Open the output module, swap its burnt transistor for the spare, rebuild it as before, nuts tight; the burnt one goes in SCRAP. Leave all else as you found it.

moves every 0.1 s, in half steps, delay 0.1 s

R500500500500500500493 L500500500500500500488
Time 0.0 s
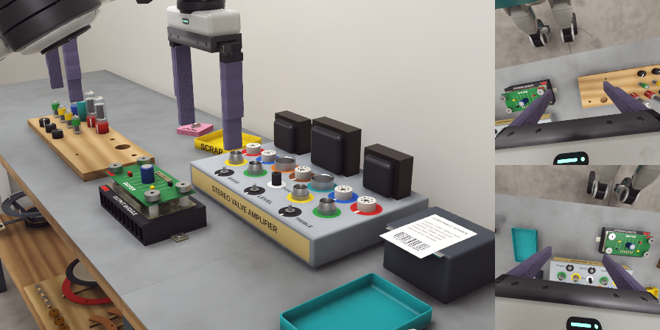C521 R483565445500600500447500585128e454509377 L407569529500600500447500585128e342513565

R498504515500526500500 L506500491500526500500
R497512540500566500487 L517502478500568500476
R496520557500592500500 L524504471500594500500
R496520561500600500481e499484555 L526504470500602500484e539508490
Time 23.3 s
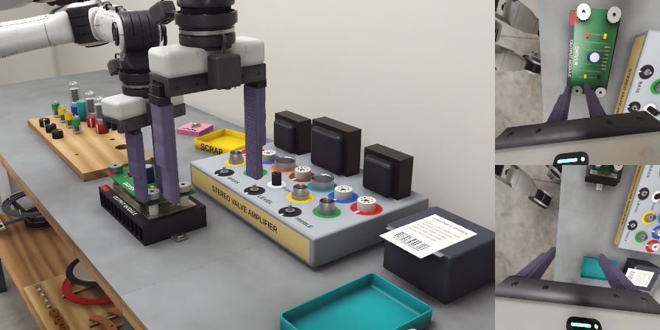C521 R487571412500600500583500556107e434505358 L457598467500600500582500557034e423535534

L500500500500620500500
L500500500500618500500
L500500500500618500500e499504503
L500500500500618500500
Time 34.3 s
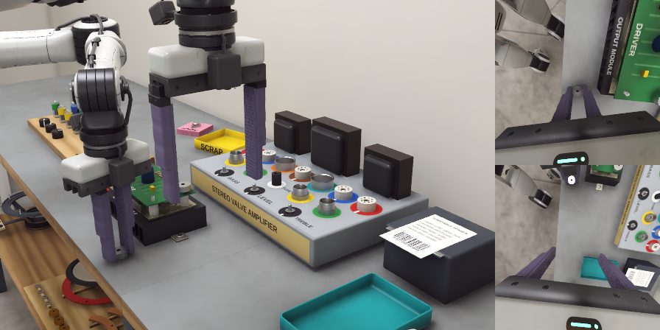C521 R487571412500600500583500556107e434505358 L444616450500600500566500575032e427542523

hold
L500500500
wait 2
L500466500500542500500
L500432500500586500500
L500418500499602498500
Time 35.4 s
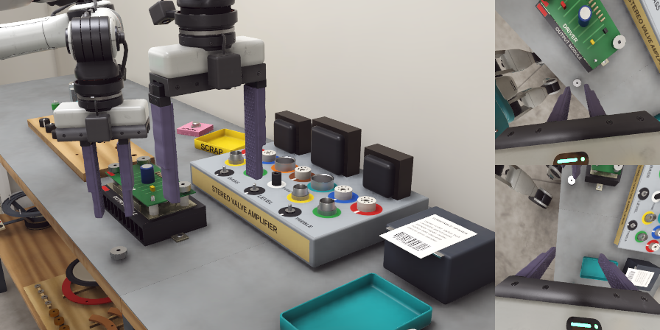C521 R487571411500600500583500556107e434505358 L445592451500600500597500476034e426532523

L535472537500602500500
L547488548500604500500
L553496554502604499500e491504527
L555500558502604499500
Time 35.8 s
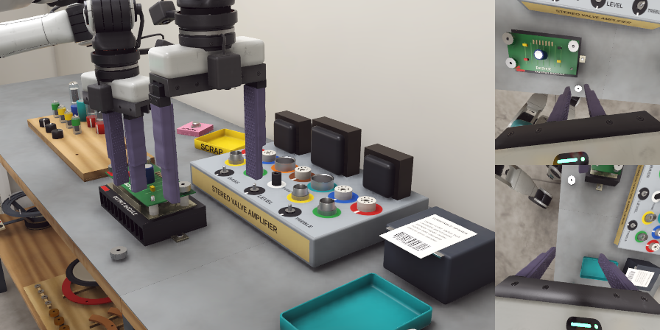C521 R487571412500600500583500556107e434505358 L453589459500600500561500421034e424533529

L555500558500604500500
L553504554500604500500
L550508549501604497500e493504516
L533522534501604497500
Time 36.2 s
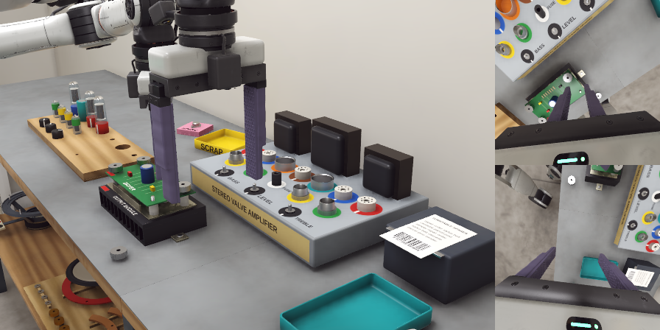C521 R487571412500600500583500556107e434505358 L465589471499600500487500401034e423535533

L519532519501596497500
L507532507500560500500
L501524502500522500500
L499522498
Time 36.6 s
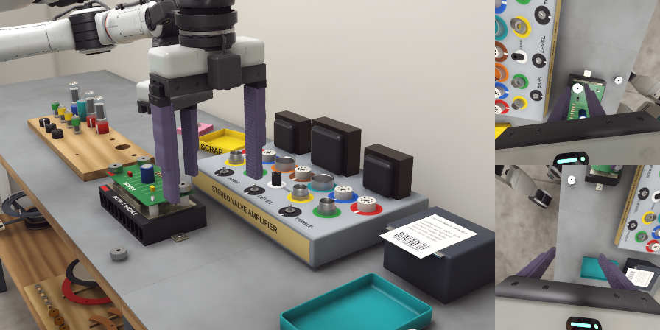C521 R487571412500600500583500556107e434505358 L469595475500600500437500422034e423539534

L499520498500500500466
L500512500
hold
hold
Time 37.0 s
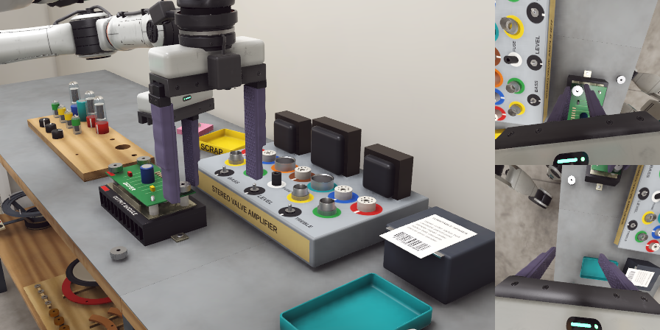C521 R487571412500600500583500556107e434505358 L469598475500600500436500423034e423541534

hold
hold
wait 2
L500500500500452500500
L500500500500402500500e500492500
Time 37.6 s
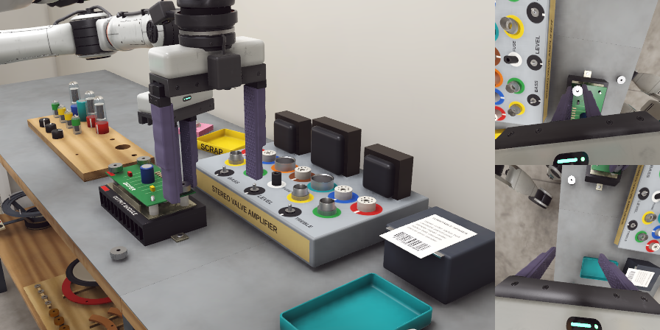C521 R487571412500600500583500556107e434505358 L469598475500600500440500420023e423541534

L500500500500384500500
L500500500500382500500
L500500500500382500500
L500500500500382500500
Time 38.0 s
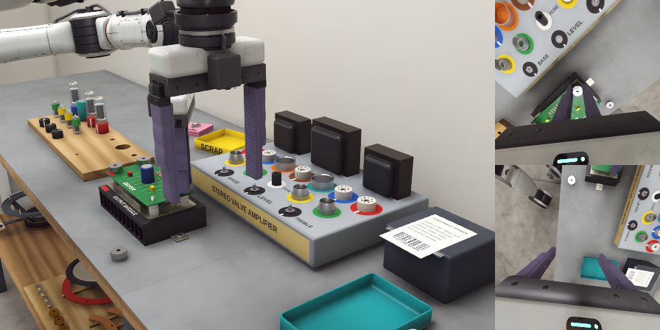C521 R487571412500600500583500556107e434505358 L469598475500600500522500402023e423540534

L500500500500382500500e500496500
L500500500500382500500
L500500500500382500500
L500500500498382501500e500496500
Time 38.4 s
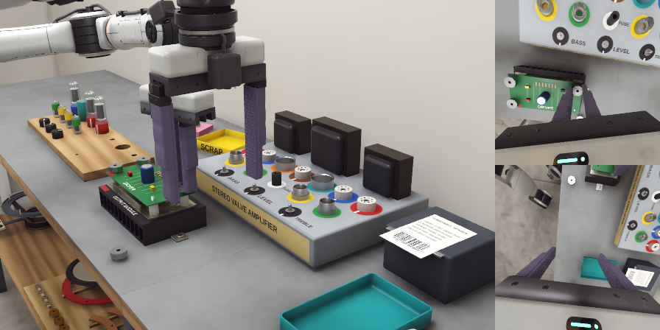C521 R487571412500600500583500556107e434504358 L469598475500600500594500465023e423540534

L502500499498382501500
L502500499500382500500
L502500499500382500500
L502500499500382500500e498492501
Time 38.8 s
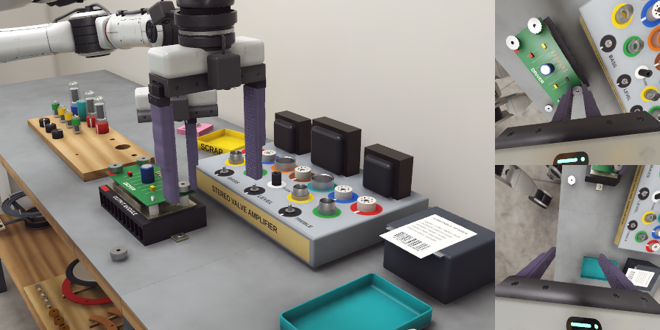C521 R487571412500600500583500556107e434505358 L469598475500600500591500541023e423540534

L502500499500382500500
L502500499500382500500
L502500499500382500500
L502500499499382498500
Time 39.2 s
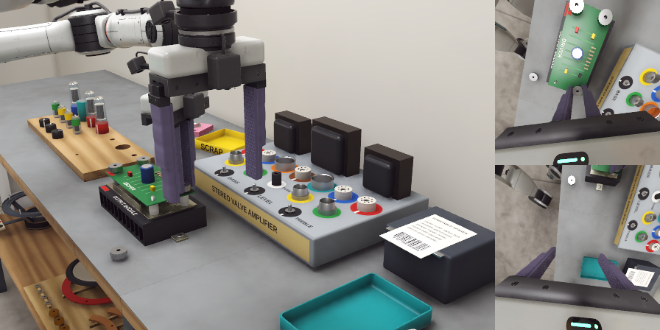C521 R487571412500600500583500556107e434505358 L469598475500600500526500596023e423539534

L502500499499382498500e498492504
L502500499500382500500
L503500501498382501500
L503500501497382499500
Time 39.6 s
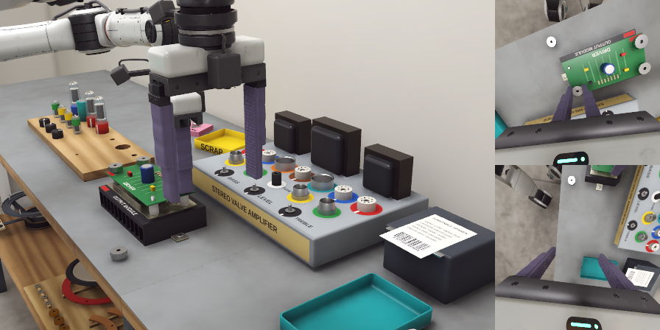C521 R487571412500600500583500556107e434505358 L469598475500600500442500581023e423538534

L503500501499382498500e498494504
L503500501500382500500
L501500502500382500500
L501500502499390498511
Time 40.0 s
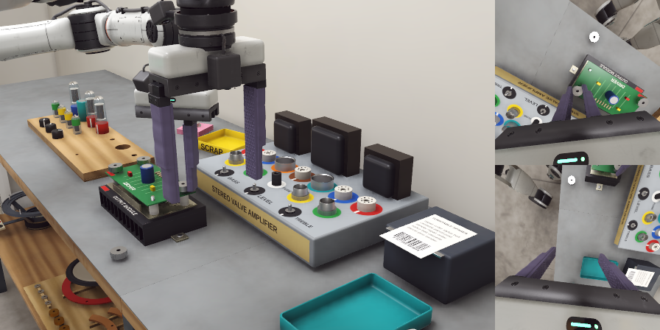C521 R487571412500600500583500556107e434505358 L469598475500600500400500506023e423538534

L501500502500432500500
L500500500500476500500
hold
hold
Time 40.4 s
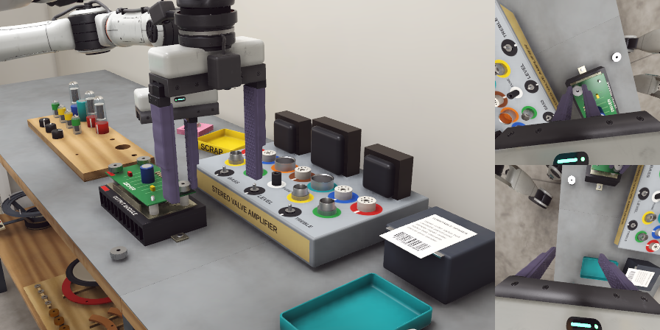C521 R487571412500600500583500556107e434505358 L469598475500600500406500465034e423538534

hold
L500500500500508500500
L500500500500550500500e498492501
L500500500500594500500
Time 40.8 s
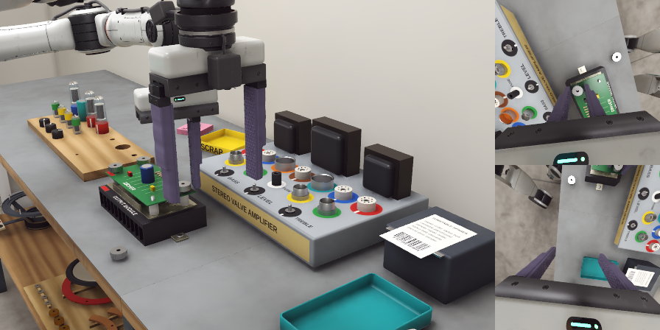C521 R487571412500600500583500556107e434505358 L469598475500600500404500472034e423538534

L500500500502614499500
L500500500500618500500
L500500500500618500500
L500500500500618500500e500498500
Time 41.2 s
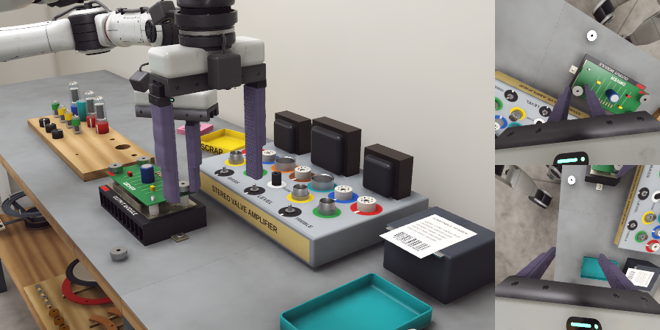C521 R487571412500600500583500556107e434505358 L469598475500600500416500553034e423539534

L500500500502618499500
L500500500502618499500
L500500500500620500500
L500500500500620500500e500498500
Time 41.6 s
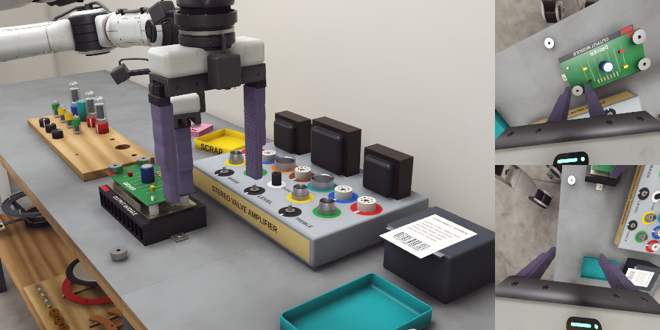C521 R487571412500600500583500556107e434505358 L469598475500600500488500599034e423539534

L500500500502618499500
L500500500502618499500
L500500500500618500500
L500500500500618500500e500498500
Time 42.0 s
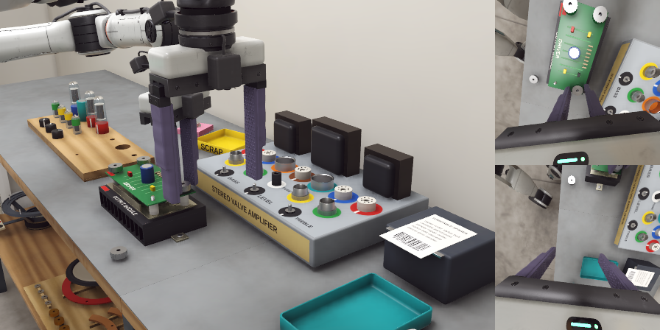C521 R487571412500600500583500556107e434505358 L469598475501600500570500571034e423540534

L500500500502618499500
L500500500502618499500
L500500500500618500500
L501500502500618500500e500496500
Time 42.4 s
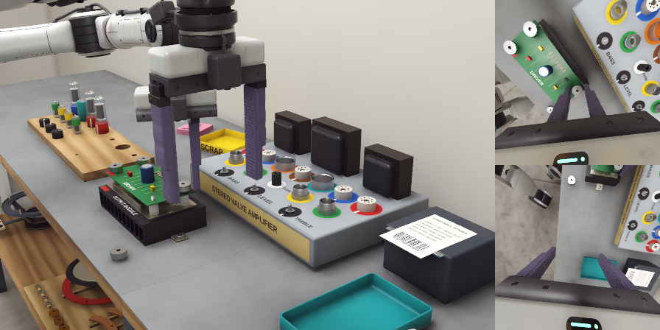C521 R487571412500600500583500556107e434505358 L469598475500600500600500490034e423540534

L500500500502618499500
L500500500502618499500
L500500500500618500500
L500500500500618500500
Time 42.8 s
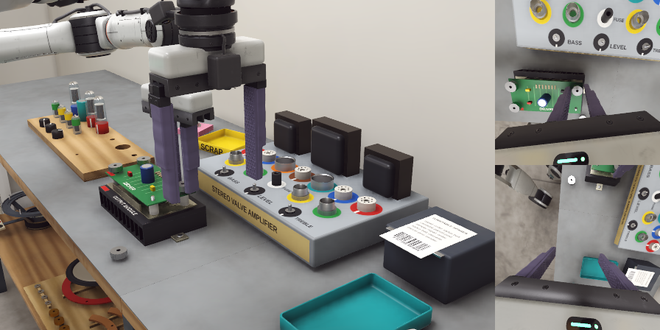C521 R487571412500600500583500556107e434505358 L469598475500600500555500417034e423540534

L500500500500620500500e500498500
L500500500500620500500
L500500500500618500500
L500500500500610500466e500496500
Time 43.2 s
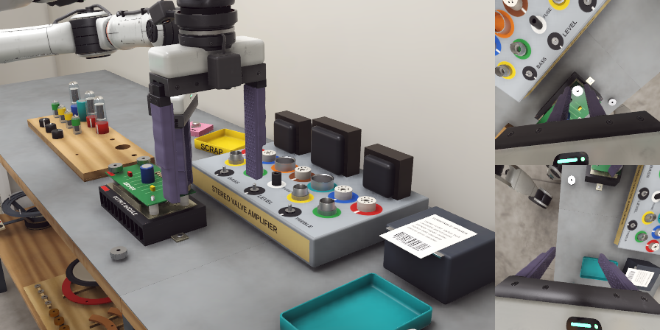C521 R487571412500600500583500556107e434505358 L469598475500600500469500405034e423541534

L500500500500568500500
L500500500499524498500
hold
L500500500500500500500
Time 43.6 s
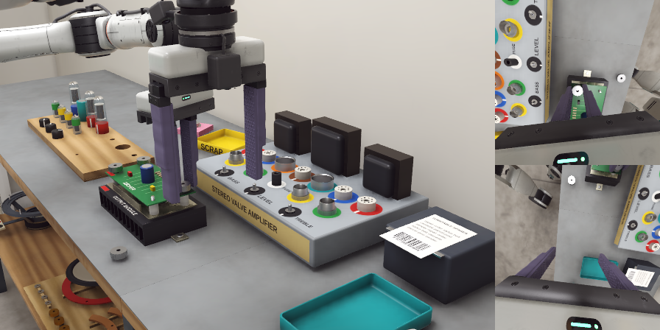C521 R487571412500600500583500556107e434505358 L469598475500600499433500426025e423540534

hold
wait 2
L500500500500450500500
L500500500500400500500
L500500500500384500500
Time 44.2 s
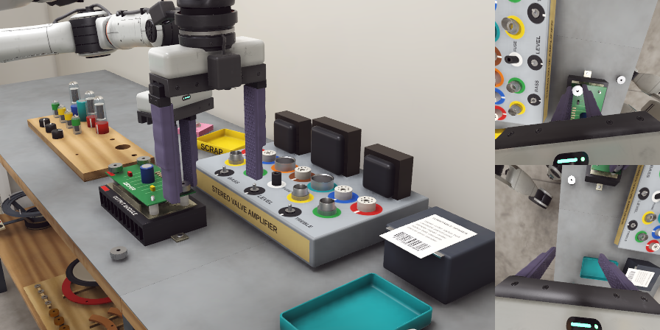C521 R487571412500600500583500556107e434505358 L469598475500600500454500411024e423540534

L500500500500382500500e498494501
L500500500498382501500
L500500500498382501500
L500500500498382501500
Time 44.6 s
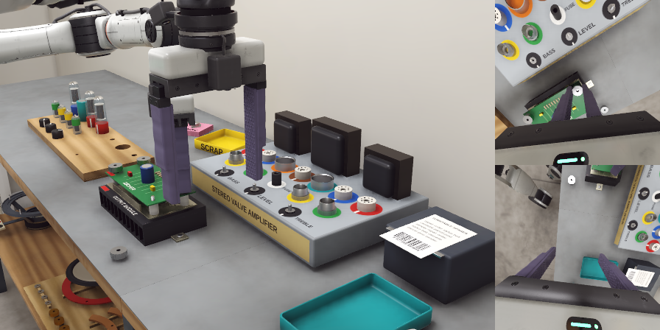C521 R487571412500600500583500556107e434505358 L469598475500600500539500408024e423540534

L500500500500380500500e500496500
L500500500500380500500
L500500500500382500500
L502500499500382500500
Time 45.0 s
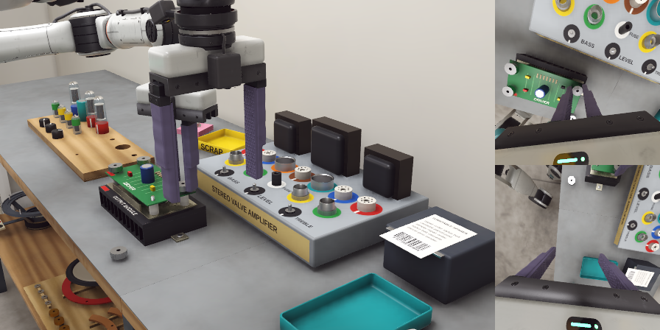C521 R487571412500600500583500556107e434505358 L469598475500600500596500473024e423540534

L502500499500382500500e498494501
L502500499499382498500
L502500499499382498500
L502500499500382500500
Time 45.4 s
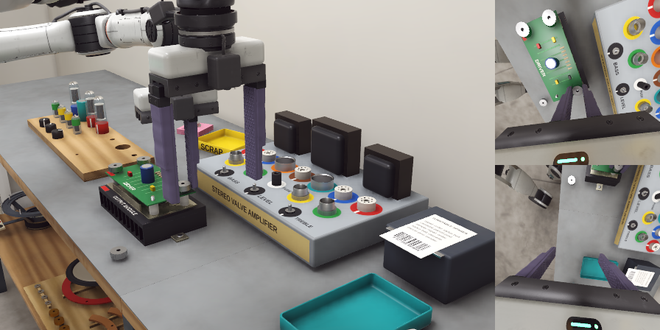C521 R487571412500600500583500556107e434505358 L469598475500600500581500558024e423539534

L502500499500382500500e500498500
L502500499499382498500
L502500499499380498500e498496504
L502500499499380498500
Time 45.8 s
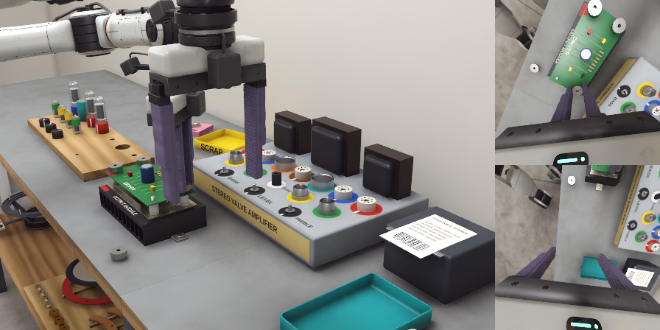C521 R487571412500600500583500556107e434505358 L469598475500600500506500600024e423539534

L502500499498382501500e498492501
L502500499497382499500
L502500499499382498500
L502500499499382498500
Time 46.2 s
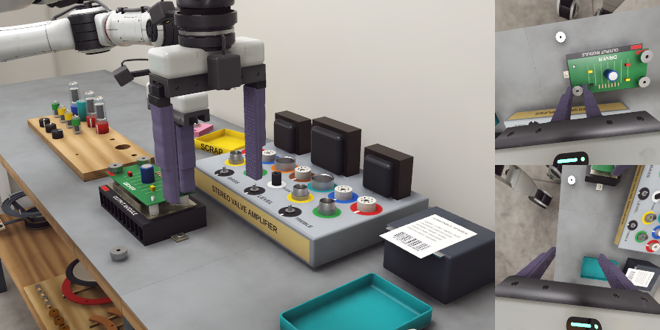C521 R487571412500600500583500556107e434505358 L469598475500600500426500567024e423538534

L502500499499382498500
L500500500499382498500e499496503
L500500500499390498510
L500500500500430500500
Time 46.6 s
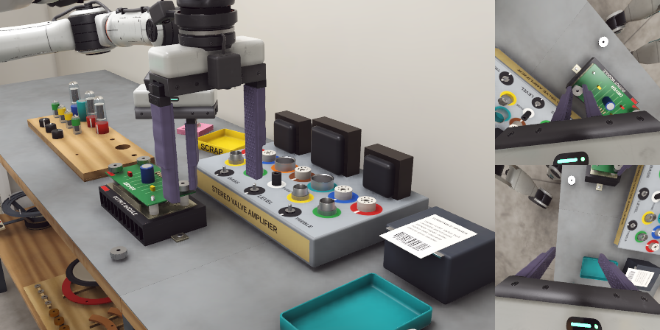C521 R487571412500600500583500556107e434504358 L469598475500600500401500486024e423538534

hold
hold
L500500500499500498500
hold
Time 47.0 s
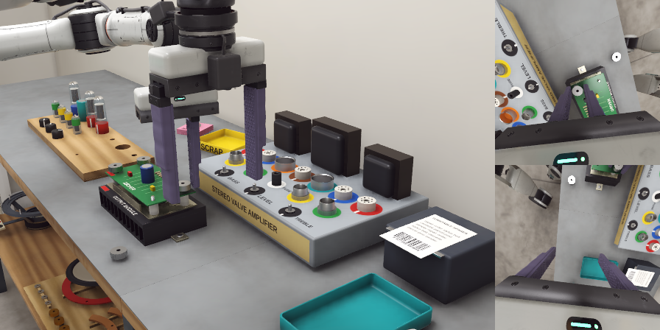C521 R487571412500600500583501556107e434505358 L469598475500600500406500466034e423538534

L501500502500508500500
L501500502500550500500
L500500500500594500500e500500500
L500500500500614500500
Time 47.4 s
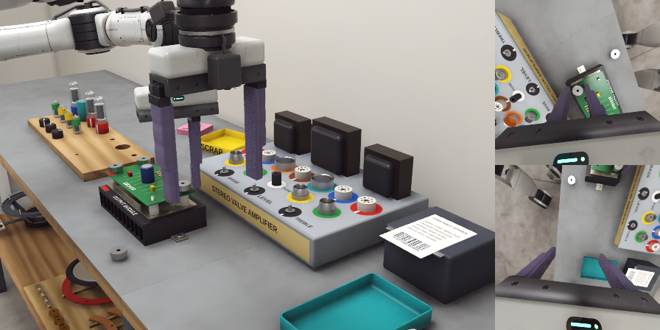C521 R487571412500600500583500556107e434505358 L469598475500600500400500491034e423538534

L502500499500618500500
L500500500502618499500e502500496
L500500500502618499500
L500500500500618500500
